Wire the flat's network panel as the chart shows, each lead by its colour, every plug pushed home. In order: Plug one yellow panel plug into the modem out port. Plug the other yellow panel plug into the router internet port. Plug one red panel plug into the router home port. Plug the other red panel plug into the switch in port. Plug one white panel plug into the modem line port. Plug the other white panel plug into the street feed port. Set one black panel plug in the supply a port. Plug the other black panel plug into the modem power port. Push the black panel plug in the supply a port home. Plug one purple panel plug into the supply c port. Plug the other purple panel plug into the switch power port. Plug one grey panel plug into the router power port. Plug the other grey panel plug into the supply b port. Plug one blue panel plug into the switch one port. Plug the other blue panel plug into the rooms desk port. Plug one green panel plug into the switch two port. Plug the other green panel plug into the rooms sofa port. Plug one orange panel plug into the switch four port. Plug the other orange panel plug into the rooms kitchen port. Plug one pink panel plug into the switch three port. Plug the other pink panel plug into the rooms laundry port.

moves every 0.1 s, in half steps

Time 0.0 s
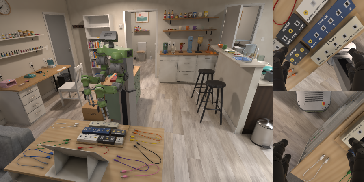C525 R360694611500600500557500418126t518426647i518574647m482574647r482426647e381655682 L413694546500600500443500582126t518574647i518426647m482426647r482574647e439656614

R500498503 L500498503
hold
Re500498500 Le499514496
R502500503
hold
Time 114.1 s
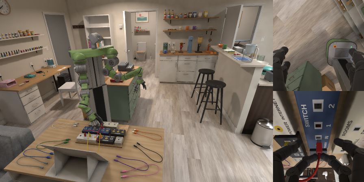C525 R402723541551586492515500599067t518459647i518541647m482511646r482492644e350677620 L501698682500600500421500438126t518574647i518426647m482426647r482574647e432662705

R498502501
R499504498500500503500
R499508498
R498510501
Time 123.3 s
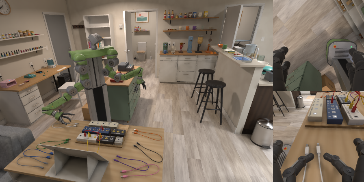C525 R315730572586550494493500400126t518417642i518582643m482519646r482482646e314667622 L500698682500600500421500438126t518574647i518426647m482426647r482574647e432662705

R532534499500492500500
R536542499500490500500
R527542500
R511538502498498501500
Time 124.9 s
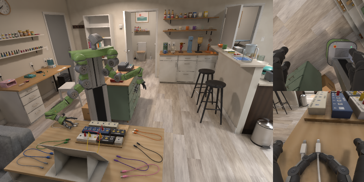C525 R321741572587550498498500400126t518417642i518582643m482507646r482489648e315675621 L500698682500600500421500438126t518574647i518426647m482426647r482574647e432662705

Rt500499500
Rm500483489
Rm500483489
Rm500482488
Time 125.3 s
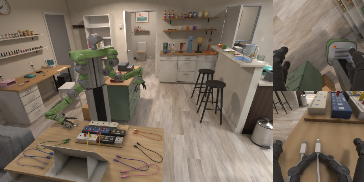C525 R321741571587550498498500400126t518416642i518582643m482506645r482489648e315675621 L500698682500600500421500438126t518574647i518426647m482426647r482574647e432662705

Rm500480487
Rm500479487
Rm500478487
Rm500477487
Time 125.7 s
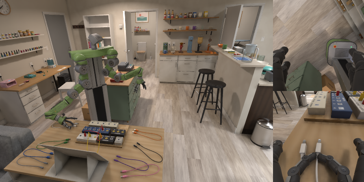C525 R321741571587550498498500400126t518416642i518582643m482504643r482488648e315675621 L500698682500600500421500438126t518574647i518426647m482426647r482574647e432662705

Rm500478485r500519491
Rm500476484r500523488
hold
hold
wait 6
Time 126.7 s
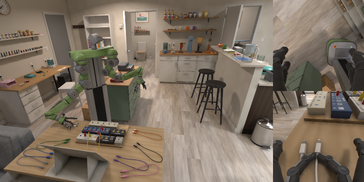C525 R321741571587550498498500400126t518416642i518582643m482503643r482488648e315675621 L500698682500600500421500438126t518574647i518426647m482426647r482574647e432662705

Rm500517503r500494500
Rm500518503r500491500
R502502503m500519503r500489500
Rm500514502r500486502
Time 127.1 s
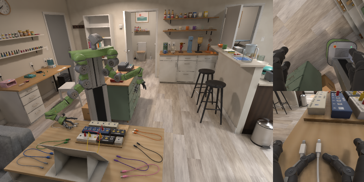C525 R321742571587550498498500400126t518416642i518582643m482519645r482485646e315676621 L500698682500600500421500438126t518574647i518426647m482426647r482574647e432662705

Rm500501500r500487503
Rm500496500r500491505
Rm500494499r500500504
Rt500501500m500496500r500506503
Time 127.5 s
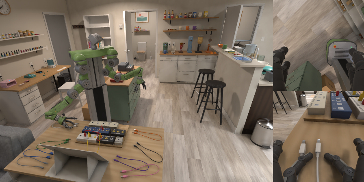C525 R321741571587550498498500400126t518416642i518582643m482519646r482480649e315675621 L500698682500600500421500438126t518574647i518426647m482426647r482574647e432662705

Rr500509501
Rr500511499
Rm500499500r500512496
Rr500510494
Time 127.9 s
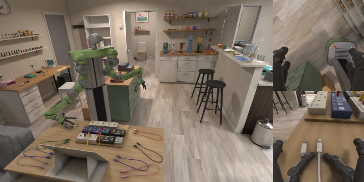C525 R321741572587550498498500400126t518417642i518582643m482517646r482486650e315675621 L500698682500600500421500438126t518574647i518426647m482426647r482574647e432662705

R502502499r500504495
R497488500r500497496
R491472501r500492499
R488462504t500499500r500493501
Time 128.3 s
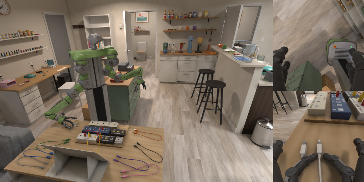C525 R320739571587550498498500400126t518417642i518582643m482517646r482488644e315674621 L500698682500600500421500438126t518574647i518426647m482426647r482574647e432662705

R488460504m500501500r500495502
R488462504m500501501r500497502
R488466501
R493478500
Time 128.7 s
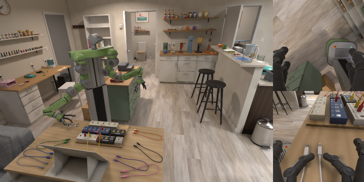C525 R318732572587550498498500400126t518416642i518582643m482518646r482483647e314668621 L500698682500600500421500438126t518574647i518426647m482426647r482574647e432662705

Rt500501500
R500498503
hold
R501500502
R507508500
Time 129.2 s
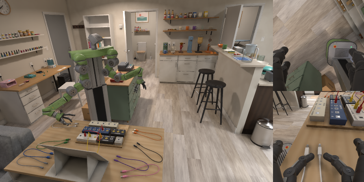C525 R317731572587550498498500400126t518417642i518582643m482518646r482482647e314667621 L500698682500600500421500438126t518574647i518426647m482426647r482574647e432662705

R514516500500502500500e512524506 Le500498500
R520528500
R520536500
R513538501
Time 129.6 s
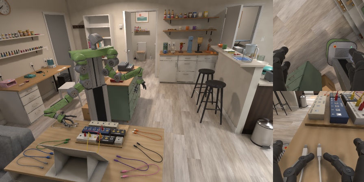C525 R321736571587550498497500400126t518417642i518582643m482518646r482482647e316673622 L500698682500600500421500438126t518574647i518426647m482426647r482574647e432662705

R506532501
R500522500
R500516503
R498508501
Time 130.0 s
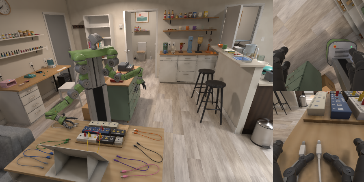C525 R321741571587550498497500400126t518417642i518582643m482518646r482482647e316676621 L500698682500600500421500438126t518574647i518426647m482426647r482574647e432662705

hold
hold
hold
Rm500491500r500509499
Rm500482496r500520495
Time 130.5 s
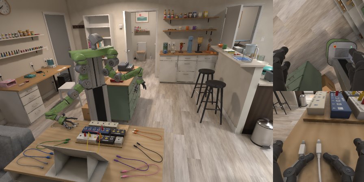C525 R321742571587550497497500400126t518417642i518582643m482516647r482482647e316676621 L500698682500600500421500438126t518574647i518426647m482426647r482574647e432662705

Rm500484497r500519495
Rm500489497r500513496
hold
Rm499491497
Rm499491497
Rm499491497
Rm499491497
Rm499491497
Rm499491497
hold
Rm500490493r500510494
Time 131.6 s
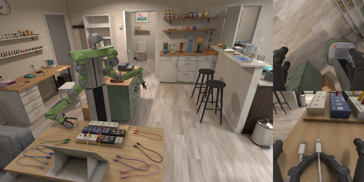C525 R321742571587550497497500400126t518417642i518582643m482509647r482491646e316676621 L500698682500600500421500438126t518574647i518426647m482426647r482574647e432662705

Rm500486491r500514491
hold
Rr500513493
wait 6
R500482500
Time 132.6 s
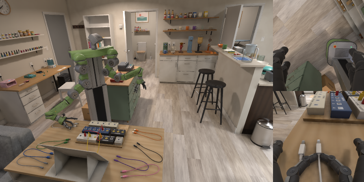C525 R321742571587550497497500400126t518417642i518582643m482509645r482492645e316676621 L500698682500600500421500438126t518574647i518426647m482426647r482574647e432662705

R498460497498500501500
R493436487495500506500
R489418478489496513500
R485402462484492522500
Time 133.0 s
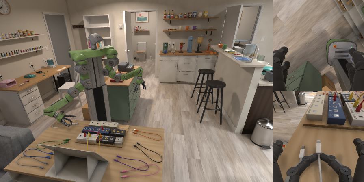C525 R320731568584554496498496400126t518417642i518582643m482509645r482492645e318670622 L500698682500600500421500438126t518574647i518426647m482426647r482574647e432662705

R480392445480490527500
R477392430479490530500
R479398422479490530500
R484400413481488531500e497448458
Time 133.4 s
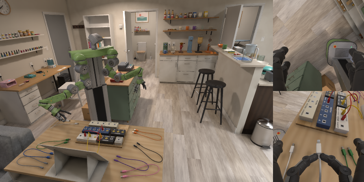C525 R316710555572569493507482402126t518417642i518582643m482509645r482492645e319660619 L500698682500600500421500438126t518574647i518426647m482426647r482574647e432662705

R492406410481486531500
R506410405479484532500
R518416406480484534500
R536420406481482536500
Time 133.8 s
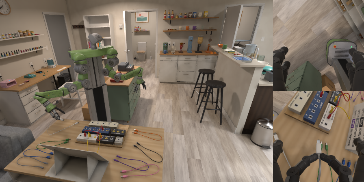C525 R316692535555583490523473407126t518417642i518582643m482509645r482492645e319651608 L500698682500600500421500438126t518574647i518426647m482426647r482574647e432662705

R554426407480480537500
R574440415478478535500
R592450426478476535500
R607464440480474534500
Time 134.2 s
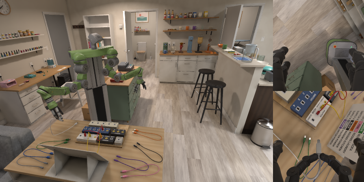C525 R330680517535592485545469416126t518417642i518582643m482509645r482492645e328647596 L500698682500600500421500438126t518574647i518426647m482426647r482574647e432662705

R618474452482474533500e571514469
R626486466482474530500
R630496476483474527500
R630504486484474526500
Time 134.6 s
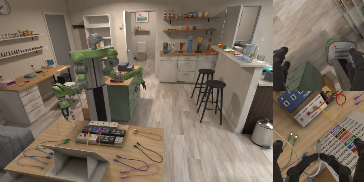C525 R354677508518596478566472430126t518417642i518582643m482509645r482492645e343650591 L501698682500600500421500438126t518574647i518426647m482426647r482574647e432662705

R629510494484474526500
R629516501483474524500
R630522506484472522500
R627528510485472520500
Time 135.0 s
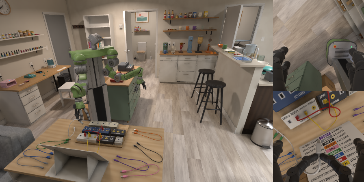C525 R381680507505595470582478447126t518417642i518582643m482509645r482492645e358654593 L501698682500600500421500438126t518574647i518426647m482426647r482574647e432662705

R625532514485472520500
R623538518484472522500
R620542520482470520500
R617550522481470521500
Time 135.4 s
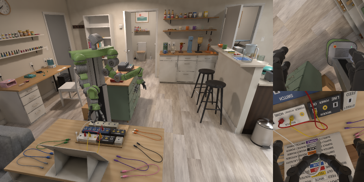C525 R406688510498592460594487467126t518417642i518582643m482509645r482492645e372659597 L501698682500600500421500438126t518574647i518426647m482426647r482574647e432662705

R613558525481468521500
R605570526481470518500
R591582524484474516500
R563592516490486510500
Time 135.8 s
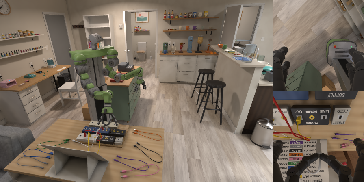C525 R428702514495585448599499488126t518417642i518582643m482509645r482492645e381664603 L501698682500600500421500438126t518574647i518426647m482426647r482574647e432662705

R534594510
R511586505499498498500
R500572503
R496554501
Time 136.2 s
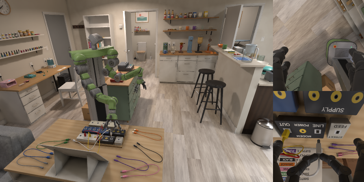C525 R434719515495584446600500491126t518417642i518582643m482509645r482492645e383668605 L501698682500600500421500438126t518574647i518426647m482426647r482574647e432662705

R496536501
R497518500
hold
hold
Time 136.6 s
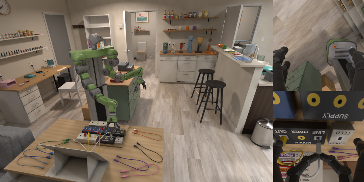C525 R433724515495584446600500491126t518417642i518582643m482509645r482492645e383669605 L501698682500600500421500438126t518574647i518426647m482426647r482574647e432662705

R497498502
hold
R496500501502500499500
R496504501
R497506500503500500500
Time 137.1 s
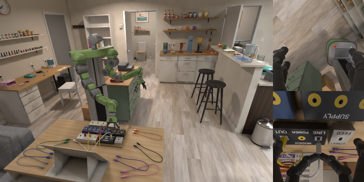C525 R433725515496585447600499491126t518417642i518582643m482509645r482492645e383669605 L501698682500600500421500438126t518574647i518426647m482426647r482574647e432662705

R498508501
R498506501
R497508502
R498508501
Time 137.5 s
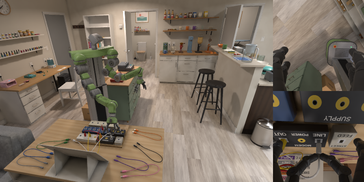C525 R433727515495585448600500491126t518417642i518582643m482509645r482492645e383669604 L501698682500600500421500438126t518574647i518426647m482426647r482574647e432662705

R498508501
R497510502
R497512502
hold
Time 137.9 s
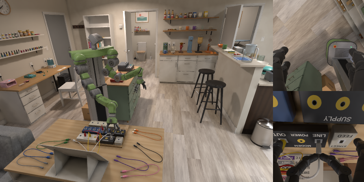C525 R433727515496585447600500491126t518417642i518582643m482509644r482491644e383669604 L501698682500600500421500438126t518574647i518426647m482426647r482574647e432662705

hold
R498508501503504500500
R497504500503510500500
R499504498502514499500
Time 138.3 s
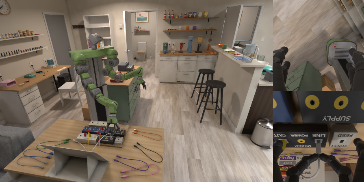C525 R433727515493585448599500487126t518417642i518582643m482509644r482491644e384668604 L501698682500600500421500438126t518574647i518426647m482426647r482574647e432662705

R500504500502514499500
R497504502500502500500
R492504503501488502500
R492506503500482500500
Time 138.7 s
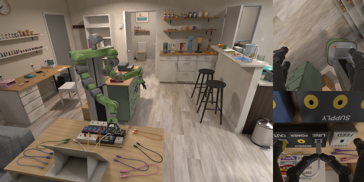C525 R433727515494585447599500488126t518417642i518582643m482509644r482491644e384668604 L501698682500600500421500438126t518574647i518426647m482426647r482574647e432662705

R494506502502484499500
R497508502502498499500
R498510501503510500500
R498510501501510502500
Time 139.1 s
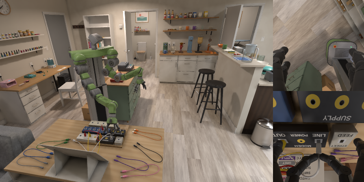C525 R433727515494585447599499488126t518417642i518582643m482509644r482491644e384668604 L501698682500600500421500438126t518574647i518426647m482426647r482574647e432662705

R498512501
hold
hold
R495514503
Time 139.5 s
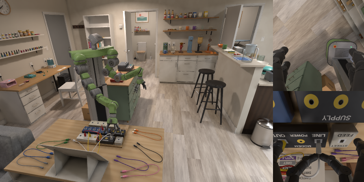C525 R433727515494585447599499487126t518417642i518582643m482509644r482491644e384668604 L501698682500600500421500438126t518574647i518426647m482426647r482574647e432662705

R497520502
R496522505
R496524505
R496524505
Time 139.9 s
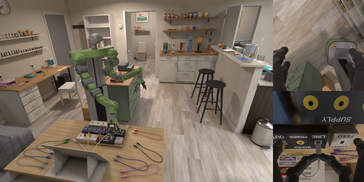C525 R433729515494584446599499487126t518417642i518582643m482509644r482491644e384668604 L501698682500600500421500438126t518574647i518426647m482426647r482574647e432662705

R495528503
R495532503
R495534503
hold
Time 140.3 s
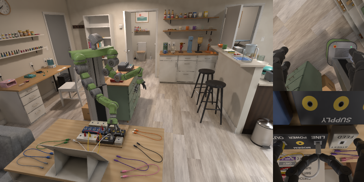C525 R434729515494584446599499487126t518417642i518582643m482509644r482491644e385668603 L500698683500600500421500438126t518574647i518426647m482426647r482574647e432662705

hold
R493536505
R493538505
hold
R493538505
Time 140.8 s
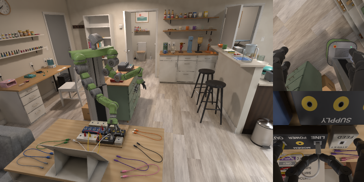C525 R434729515494583445599499487126t518417642i518582643m482509644r482490643e385668604 L500698683500600500421500438126t518574647i518426647m482426647r482574647e432662705

hold
hold
R492520503507504500500
R494506502507508500500
R496504501507512500500
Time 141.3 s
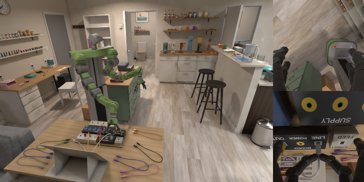C525 R434729515492584446599499485126t518417642i518582643m482509644r482491644e385667603 L501698682500600500421500438126t518574647i518426647m482426647r482574647e432662705

R497504500506510501500
R495506503503498500500
R492508503502486499500
R491508504502482499500
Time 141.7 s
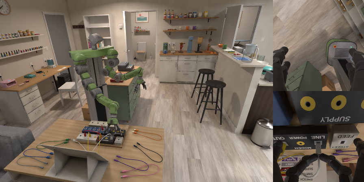C525 R433729515492585447599500485126t518417642i518582643m482509644r482491644e385667603 L501698682500600500421500438126t518574647i518426647m482426647r482574647e432662705

R492510503502486499500
R496512501503498500500
R498512501503508500500
R498514501501510502500
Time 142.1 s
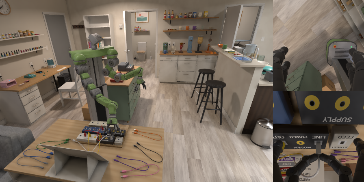C525 R433729515494585447599499488126t518417642i518582643m482509644r482491644e384668603 L501698682500600500421500438126t518574647i518426647m482426647r482574647e432662705

R497516502
hold
hold
R495520503
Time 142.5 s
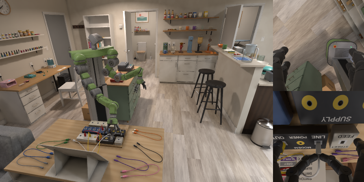C525 R433729515493584447599499485126t518417642i518582643m482509644r482491644e385667603 L501698682500600500421500438126t518574647i518426647m482426647r482574647e432662705

R496524505
R496528505
R495532506
R493536505
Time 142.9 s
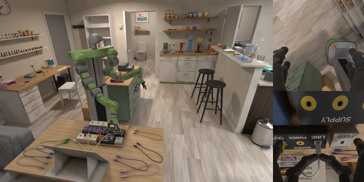C525 R434729515493584446599499485126t518417642i518582643m482509644r482491644e385667603 L500698683500600500421500438126t518574647i518426647m482426647r482574647e432662705

R493538505
R493538505
R493538505
hold
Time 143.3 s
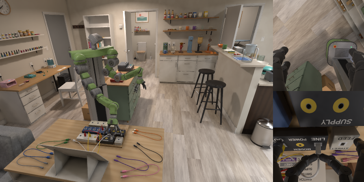C525 R434730515493584446599499485126t518417642i518582643m482508643r482490643e385667603 L500698683500600500421500438126t518574647i518426647m482426647r482574647e432662705

hold
R494534502
R495538503
R495542503
R495544503
R493546505
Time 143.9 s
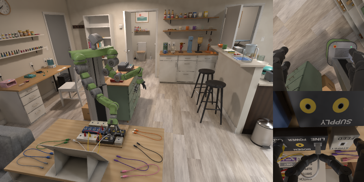C525 R434730515493583445599499485126t518417642i518582643m482508643r482490643e386667603 L500698683500600500421500438126t518574647i518426647m482426647r482574647e432662705

hold
hold
R492534503
R492522503
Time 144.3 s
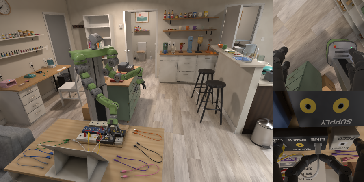C525 R434730515493583445599499485126t518417642i518582643m482508643r482490643e385667603 L500698683500600500421500438126t518574647i518426647m482426647r482574647e432662705

R493512505
R495502503
R495500503
hold
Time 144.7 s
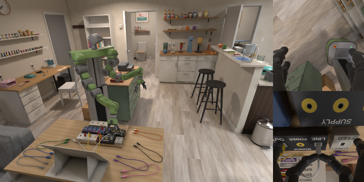C525 R434730515492585447599500485126t518417642i518582643m482509644r482491644e385668604 L501698682500600500421500438126t518574647i518426647m482426647r482574647e432662705

hold
hold
Rt500504502m500506499r500495499
Rt500499500m500513498r500487498
Rm500512497r500488497
